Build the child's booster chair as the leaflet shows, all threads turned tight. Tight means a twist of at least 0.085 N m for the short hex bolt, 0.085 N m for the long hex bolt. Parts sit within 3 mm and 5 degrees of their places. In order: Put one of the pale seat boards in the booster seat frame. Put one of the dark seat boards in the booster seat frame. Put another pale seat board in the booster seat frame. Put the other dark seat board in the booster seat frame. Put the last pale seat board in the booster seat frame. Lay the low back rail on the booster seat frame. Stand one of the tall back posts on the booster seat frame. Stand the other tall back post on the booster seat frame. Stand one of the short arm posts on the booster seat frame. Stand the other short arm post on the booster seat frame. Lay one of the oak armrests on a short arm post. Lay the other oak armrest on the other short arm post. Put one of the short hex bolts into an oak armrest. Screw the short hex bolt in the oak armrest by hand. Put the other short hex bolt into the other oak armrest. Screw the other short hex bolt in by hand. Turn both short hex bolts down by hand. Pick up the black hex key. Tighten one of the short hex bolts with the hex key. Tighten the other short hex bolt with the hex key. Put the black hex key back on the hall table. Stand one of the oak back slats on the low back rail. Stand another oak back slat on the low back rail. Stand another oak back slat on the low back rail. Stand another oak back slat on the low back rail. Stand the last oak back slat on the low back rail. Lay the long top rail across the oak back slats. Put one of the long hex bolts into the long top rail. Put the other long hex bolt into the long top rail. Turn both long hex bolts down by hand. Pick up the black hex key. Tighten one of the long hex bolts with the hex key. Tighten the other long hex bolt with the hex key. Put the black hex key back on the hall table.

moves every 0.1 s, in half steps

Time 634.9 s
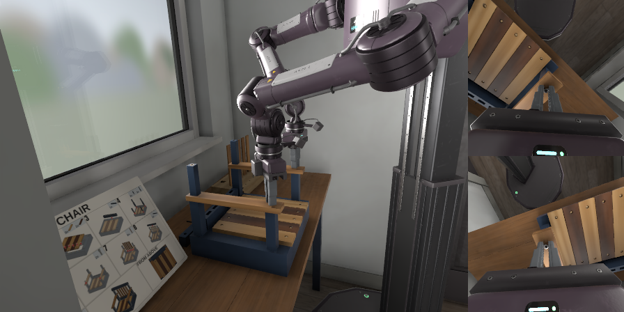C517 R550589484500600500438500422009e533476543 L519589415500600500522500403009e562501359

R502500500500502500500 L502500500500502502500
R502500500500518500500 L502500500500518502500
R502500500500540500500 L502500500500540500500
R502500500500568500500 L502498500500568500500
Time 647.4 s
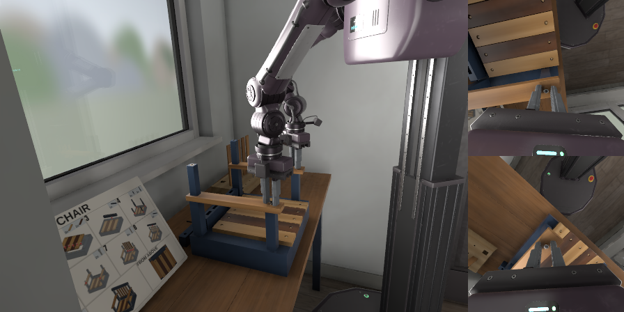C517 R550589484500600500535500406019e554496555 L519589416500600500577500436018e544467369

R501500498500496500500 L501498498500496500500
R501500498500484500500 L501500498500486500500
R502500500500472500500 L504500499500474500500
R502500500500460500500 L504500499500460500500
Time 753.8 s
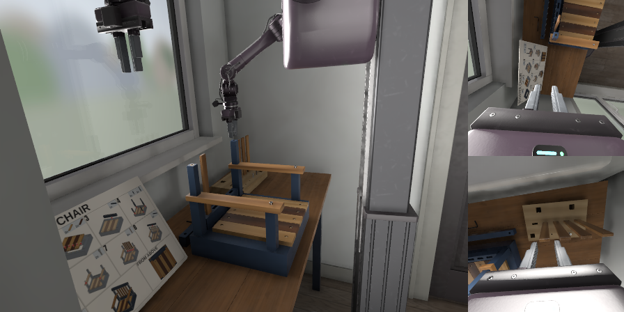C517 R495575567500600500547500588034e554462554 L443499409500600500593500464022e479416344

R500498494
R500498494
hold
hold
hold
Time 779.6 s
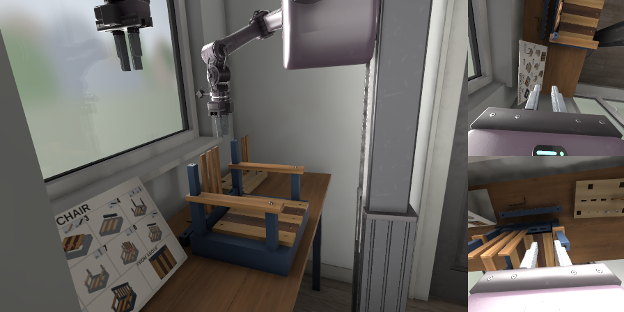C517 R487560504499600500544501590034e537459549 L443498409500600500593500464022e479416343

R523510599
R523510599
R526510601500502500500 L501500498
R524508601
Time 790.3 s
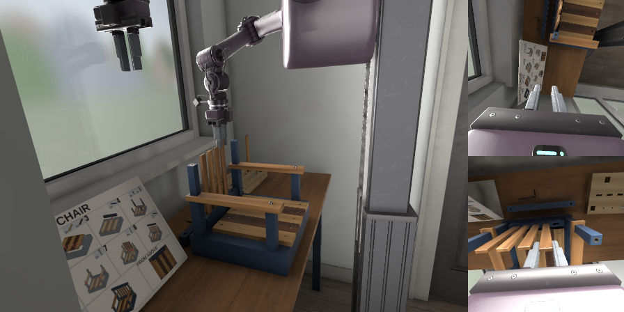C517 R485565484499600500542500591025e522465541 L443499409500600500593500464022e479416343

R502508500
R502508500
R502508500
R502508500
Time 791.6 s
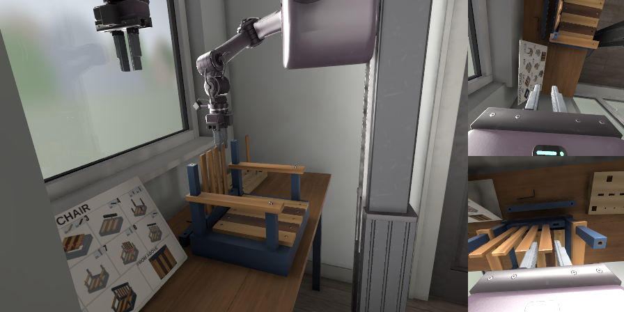C517 R485568485499600500542500591034e522467540 L443499409500600500593500464022e479416344

R504480499
R502462500
R504450507
R507448521
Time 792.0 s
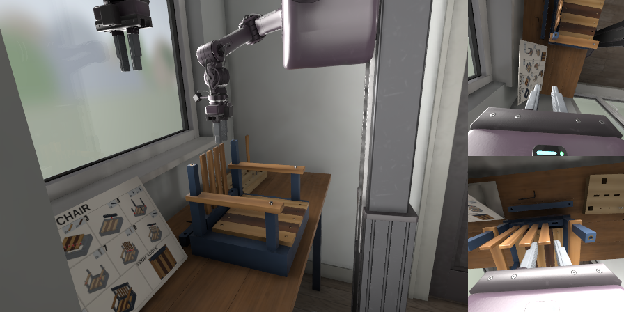C517 R486559486499600500542500591034e523464542 L443499409500600500593500464022e479416343

R513468552e545474530
R521494583500502500500e568484538
R526508601e580494539
R527510607
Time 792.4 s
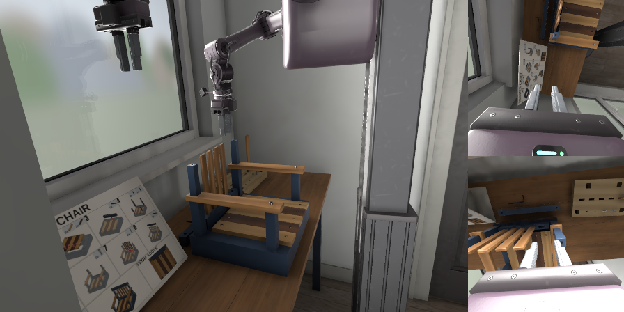C517 R490558505499600500542500591034e538460550 L443499409500600500593500464022e479416343

R527510605500502500500
R526510601
R523510599500502500500
R523510599
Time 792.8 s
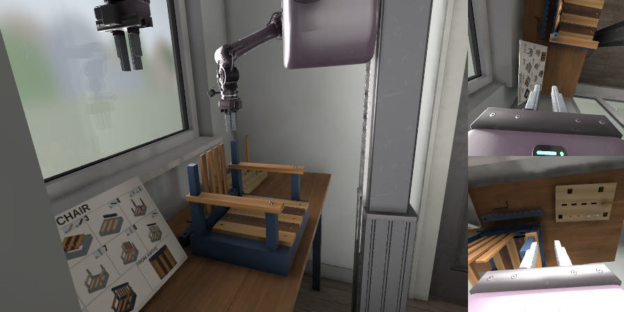C517 R495561528499600500544501590034e556460555 L443498409500600500593500464022e479416344

R526508601502502500500
R526508601
R526510601500502500500
R526510601
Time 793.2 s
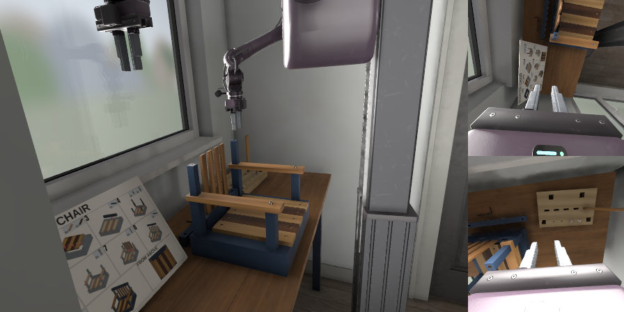C517 R500563548499600500545501589034e567461555 L443498409500600500593500464022e479416344

R524508601
R524508601502502500500
R523508599e492496500
R523508599500502500500
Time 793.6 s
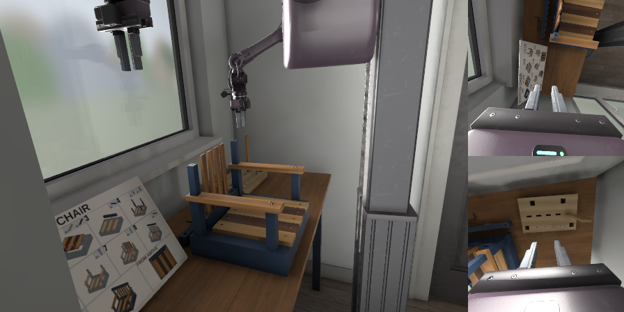C517 R506566574500600500546500589034e570461555 L443498409500600500593500464022e479416344

R524506601
R527510598502502500500
R523516591
R520526579
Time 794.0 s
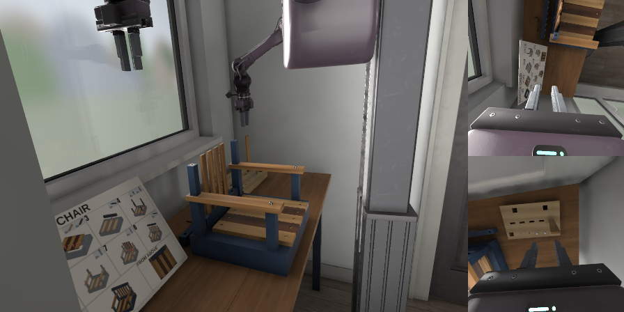C517 R512569595500600499547501588034e564462555 L443498409500600500593500464022e479416343

R512534548
R504536517
R502524500
hold
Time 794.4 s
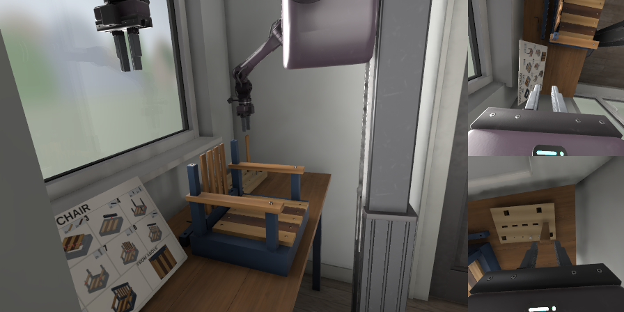C517 R512576600500600500547500588034e558466555 L443499409500600500593500464022e479416343

hold
R503496497500502500500
hold
hold
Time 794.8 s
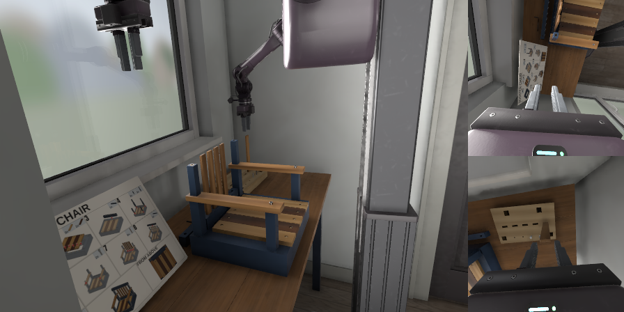C517 R513576600500600500548500588034e558466554 L443498409500600500593500464022e479416343

hold
hold
hold
R503496495
hold
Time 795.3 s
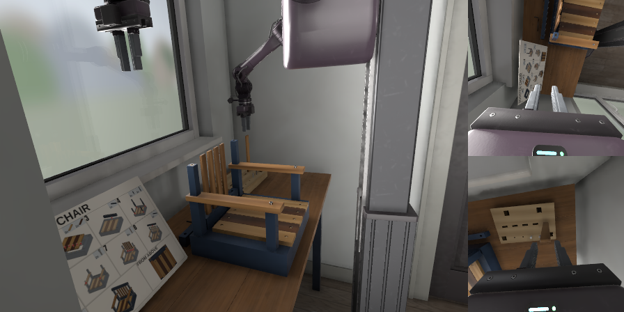C517 R512576600500600500548500588034e558466555 L443498409500600500593500464022e479416343

hold
hold
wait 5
R501502496500500500506
R501508496
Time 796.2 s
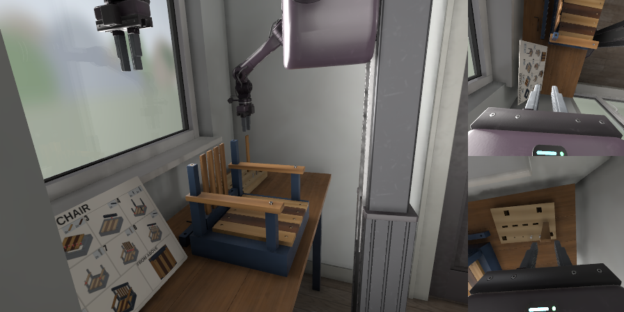C517 R512576600500600500548500588034e558466554 L443498409500600500593500464022e479416343

R501510496
R501510496
R501512496
R503516497502498500500
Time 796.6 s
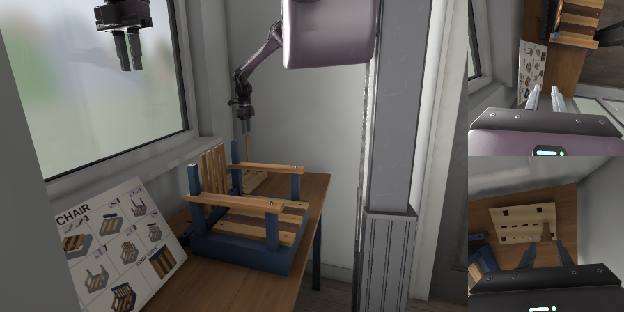C517 R512579599500600499548500588040e556468554 L443498409500600500593500464022e479416343

R501520498
R501524496
R501524496
R501522498
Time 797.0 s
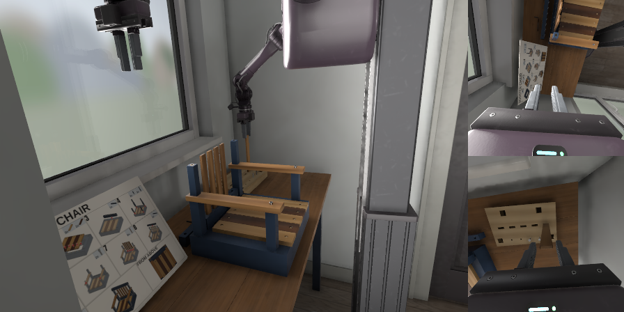C517 R512585599501600500547500588040e554471553 L443498409500600500593500464022e479416343

R501510498
hold
hold
hold
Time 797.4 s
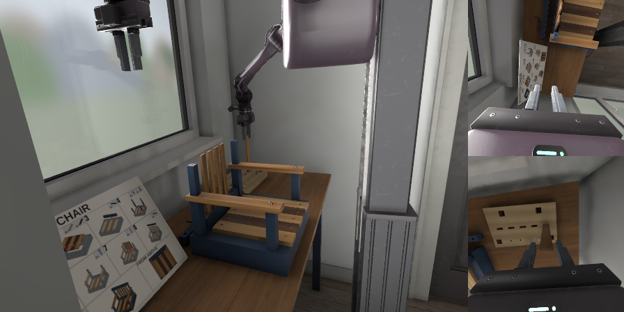C517 R512587599500600500547500588040e553472553 L443498409500600500593500464022e479416343

hold
R501498498500500500460
hold
hold
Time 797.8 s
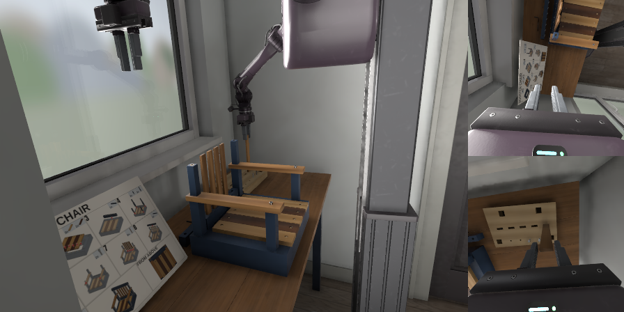C517 R512587599500600500547500588027e553472553 L443498409500600500593500464022e479416343

hold
hold
hold
R503488495
R503472495
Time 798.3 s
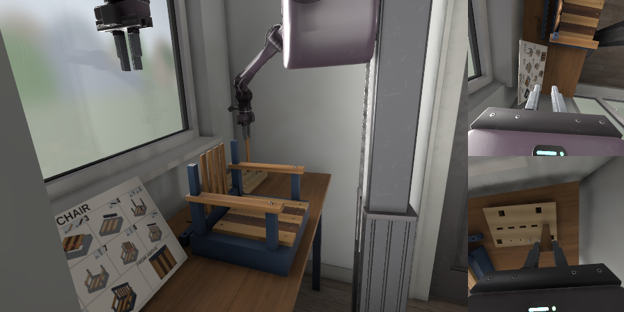C517 R512586599500600500547500588025e553471553 L443499409500600500593500464022e479416343

R501458498
R501454498
R500446494
R497432488e518466506
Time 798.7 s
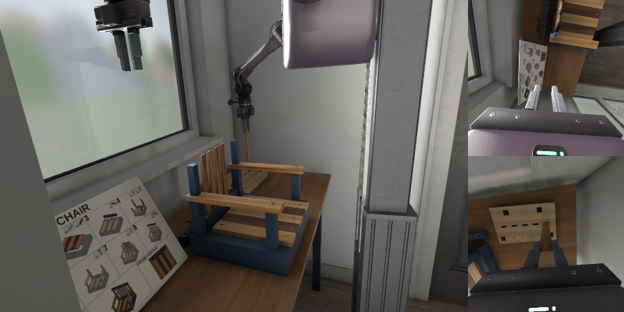C517 R512576599500600500547500588025e558466555 L443498409500600500593500464022e479416343

R488422476
R477420456
R465428435
R455444423
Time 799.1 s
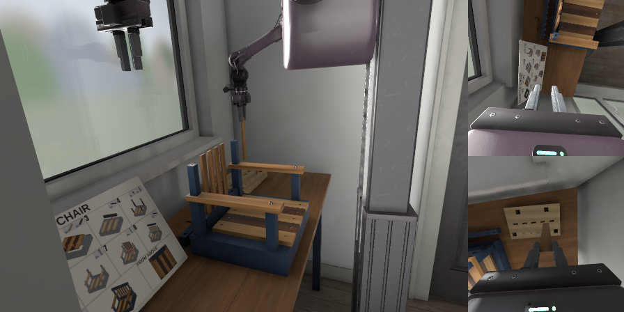C517 R508561593500600501547500588025e565460555 L443498409500600500593500464022e479416343

R450456416500498500500
R449462412
R449464412
R449464412498498500500
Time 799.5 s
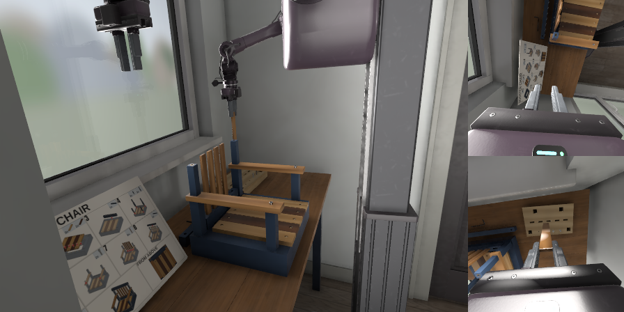C517 R495551572500600501546499589025e563458555 L443499409500600500593500464022e479416344

R449462412e458484496
R449462414e451482494
R449464412500498500500e444478492
R449464412e439470487
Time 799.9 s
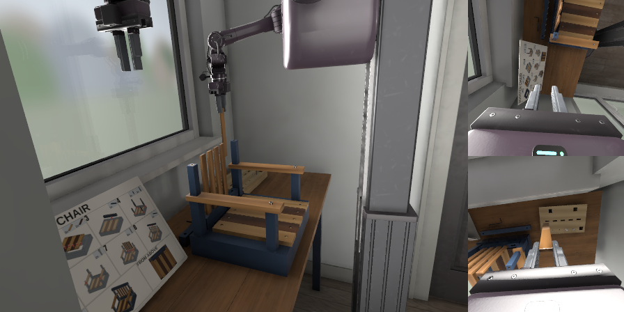C517 R484544556500600500545500589025e554454554 L443498409500600500593500464022e479416344

R453462411e438462483
R458462408e441458478
R469460405500498500500e447460476
R485460403e455470478
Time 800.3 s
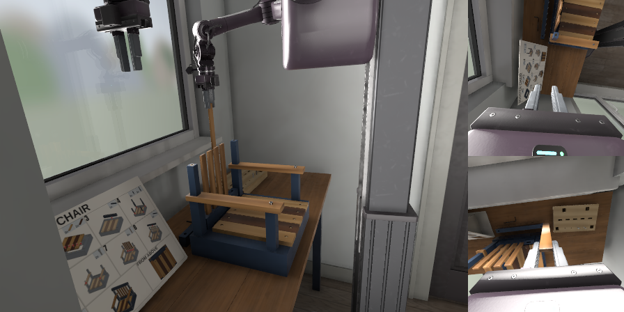C517 R474536536500600501544500590025e542445550 L443499409500600500593500464022e479416344

R506462402e470464481
R525466403500498500500e481466484
R540470407e491470488
R554480412498498500500e497470488
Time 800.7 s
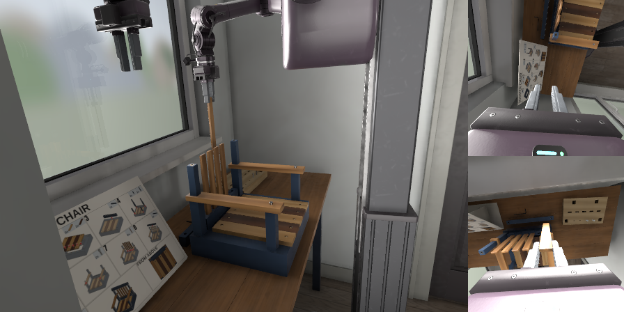C517 R477528512500600501543499590025e539438547 L443499409500600500593500464022e479416343

R558500419
R556530428
R543562444
R526586464
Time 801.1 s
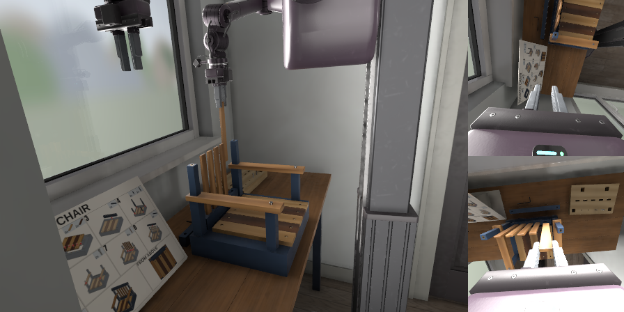C517 R487532498499600500542500591025e536439546 L443498409500600500593500464022e479416344

R512598482500498500500
R506598492
R506584499
R504560501
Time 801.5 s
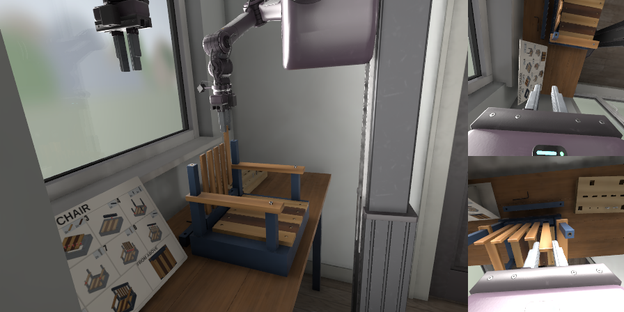C517 R489555494500600500542499591025e528449544 L443499409500600500593500464022e479416344

R504536499e492530500
R504514499
hold
hold
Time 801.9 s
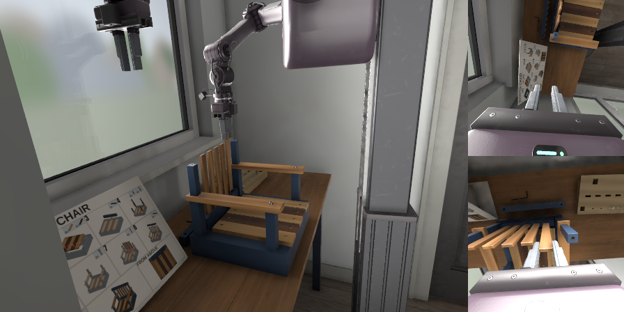C517 R490560494500600500542500591025e528453545 L443499409500600500593500464022e479416343

hold
hold
R502498500
R502498501
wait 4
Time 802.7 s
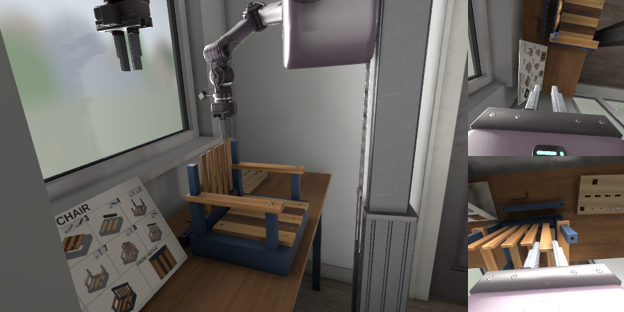C517 R490560495500600500542500591025e528453545 L443499409500600500593500464022e479416343

hold
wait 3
R502502500
R502506500
R502508500500498498500
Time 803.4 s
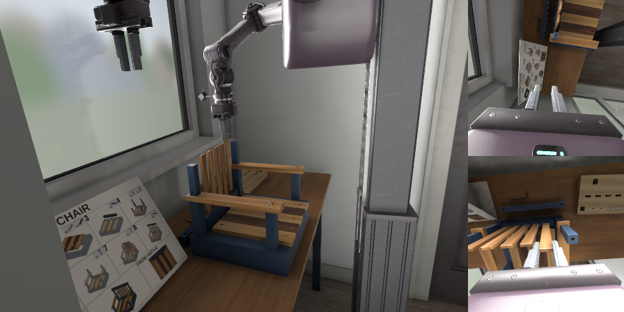C517 R490561495500600500541500591025e528453545 L443499409500600500593500464022e479416344

R502508500
R502508500
R501508498
R502508500
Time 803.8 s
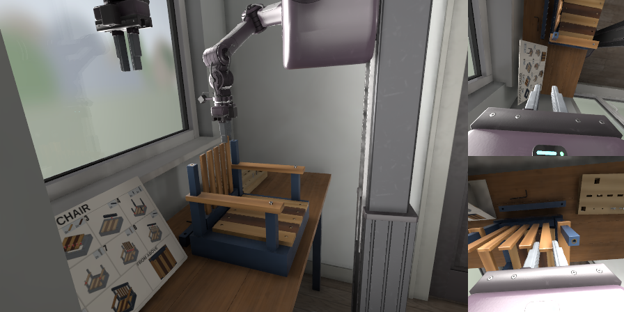C517 R489563494501600500541500591025e527454544 L443499409500600500593500464022e479416344

R502508500
R502508500
R504508499
R502508500
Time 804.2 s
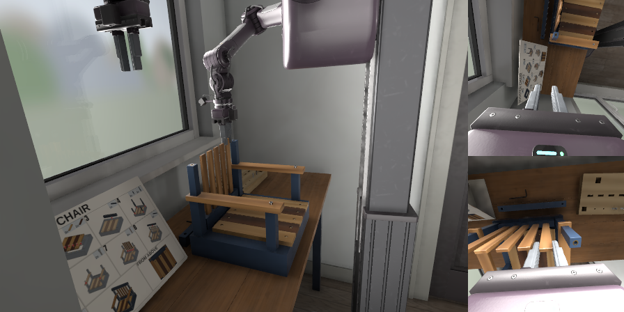C517 R490565494500600500541500591025e527455544 L443499409500600500593500464022e479416343

R502508500
R502510500e502518501
R502510500e505522503 Le497502505
R502504500e503516503
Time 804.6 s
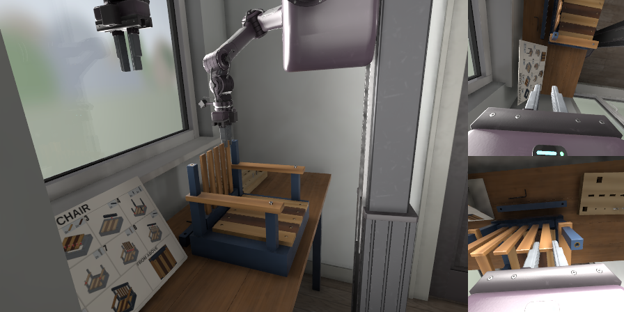C517 R489567494501600500541500591025e527459544 L443498409500600501593500464022e479416344

R502500500e495496497 L502502500e497504505
hold
hold
L502496500
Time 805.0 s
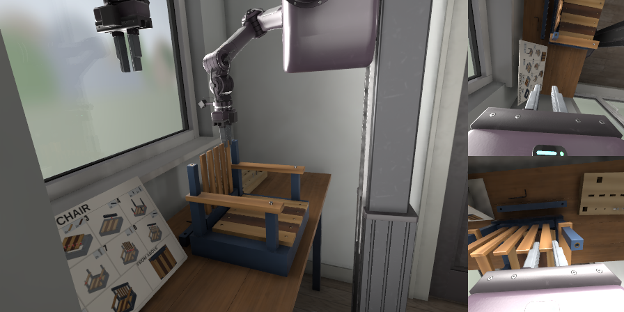C517 R489567495501600500541500591025e527458544 L443499409500600501593500464022e479417344

hold
hold
R504498499500500500510
R504498499500500500509
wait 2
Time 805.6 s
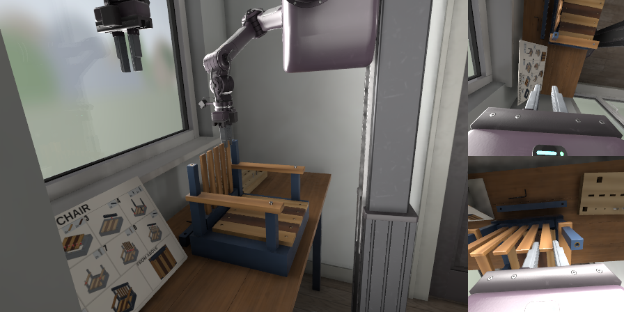C517 R490567494501600500541500591034e527458544 L443499409500600500593500464022e479417344

hold
hold
R502492500
R502474500
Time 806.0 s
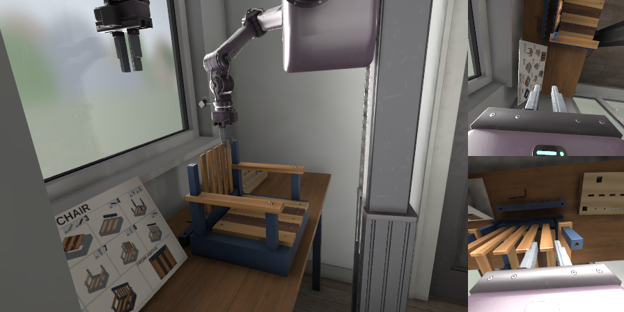C517 R490567495501600500541500591034e527458544 L443499409500600500593500464022e479417344

R500456500500502500500
R498444499500506502500
R492448500500512500500
R484466500500522500500
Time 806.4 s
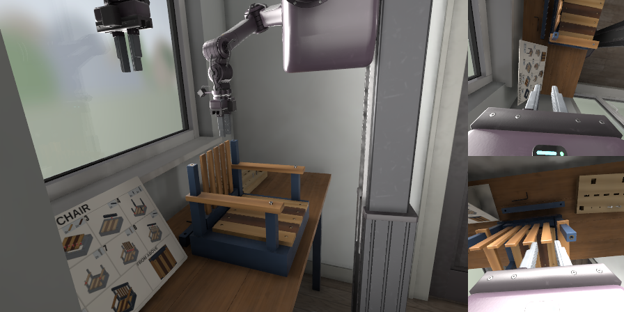C517 R489556495500600500545500589034e530453546 L443499409500600500593500464022e479417344

R473482501500530500500
R469496502500536500500
R468504502500538500500e478500487
R468506502500536500500
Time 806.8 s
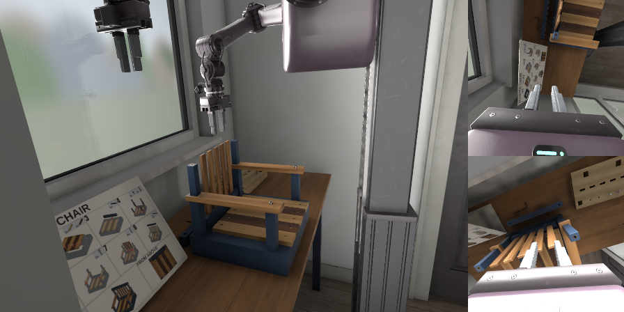C517 R482555495500600500567500574034e527453544 L443499409500600500593500464022e479417344

R469504502500536502500
R472504503500538502500
R469504502500538500500
R469506502500538500500
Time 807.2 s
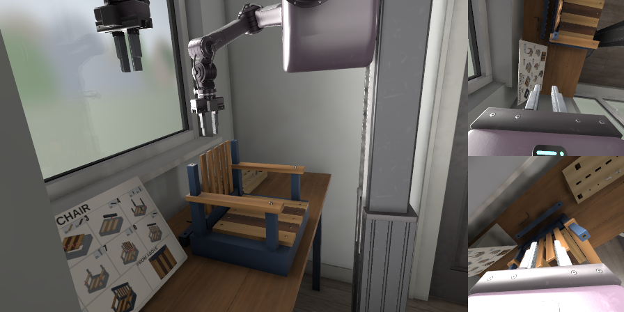C517 R474556496500600500585500552034e523455542 L443499409500600500593500464022e479417344

R469506502500536502500
R469508502500536502500
R471514501500538500500
R473522501500538500500
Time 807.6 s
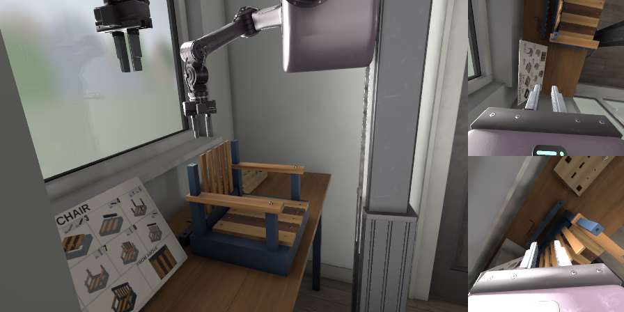C517 R467559496500600500597500525034e519458539 L443499409500600500593500464022e479417344

R475530498500536502500
R478542495500536502500
R482558494500536500500e475534475
R488580493500536500500e477546473
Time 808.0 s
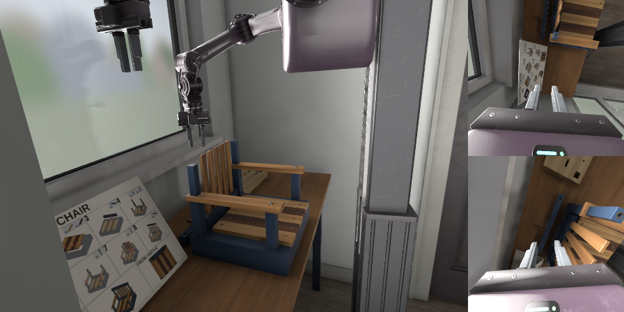C517 R462566496500600500600500501034e514464535 L443499409500600500593500464022e479417343

R491598490500534502500e478560469
R495604487500530502500e478566462
R499604488500528500500e481572457
R501602487500528500500e487570456
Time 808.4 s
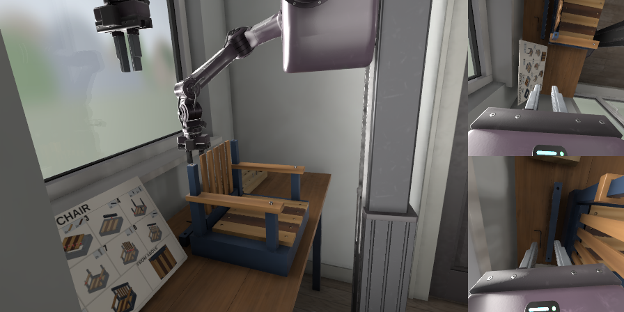C517 R460588494500600500597500476034e510478527 L443499409500600500593500464022e479417343

R503600489500524502500e491566455
R507590488500518502500
R512582489500512502500
R516574490
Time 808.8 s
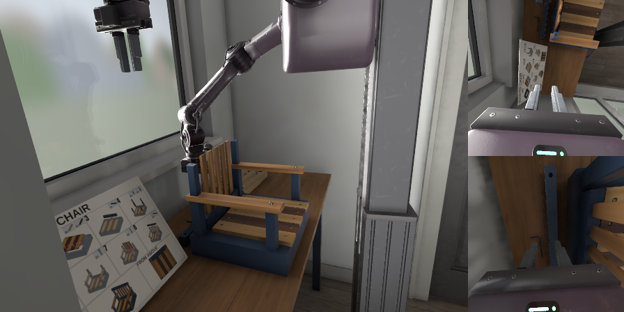C517 R460612491500600501591500459034e509492518 L443499409500600500593500464022e479417343

R518564491499502502500
R516552492
R513536495500500500500
R507516496
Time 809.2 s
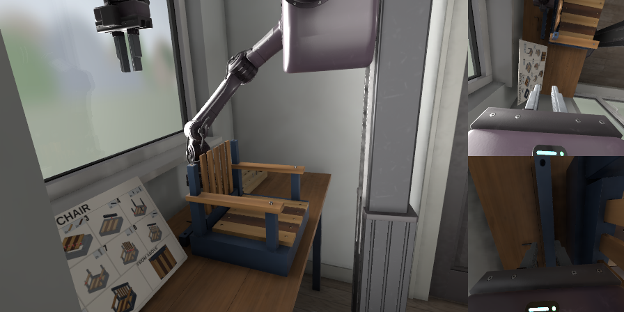C517 R463624489500600500591500458034e510500512 L443499409500600500593500464022e479417343

hold
hold
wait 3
R502496501
R502494501
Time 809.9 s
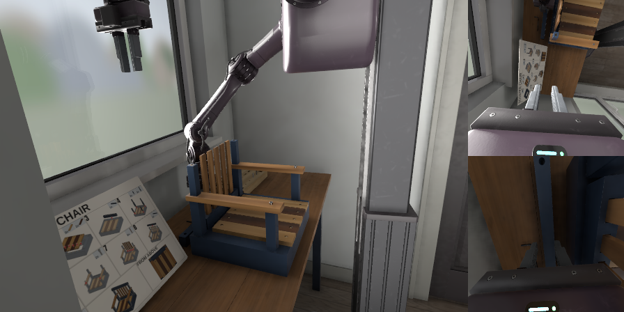C517 R464625489500600500591500458034e510500512 L443499409500600500593500464022e479417344

hold
hold
R504498499500500500516
hold
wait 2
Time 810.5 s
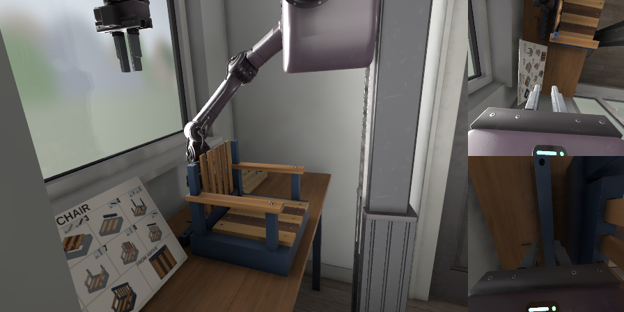C517 R464624489500600500591500458035e510500512 L443499409500600500593500464022e479417344

hold
hold
hold
hold
R502516501e500510469 Le493494506
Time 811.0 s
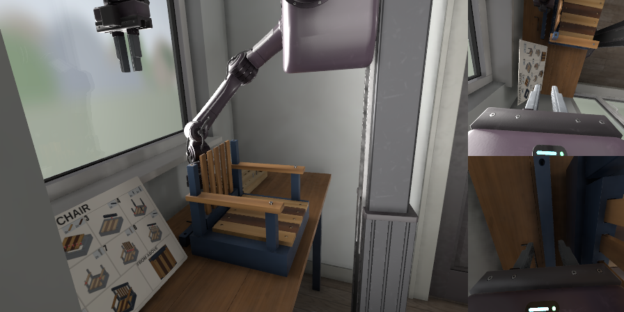C517 R464625489500600500591500458050e510500512 L443499409500600500593500464022e479417344

R502532500
R502536500
R502534501500500500500
R502532500
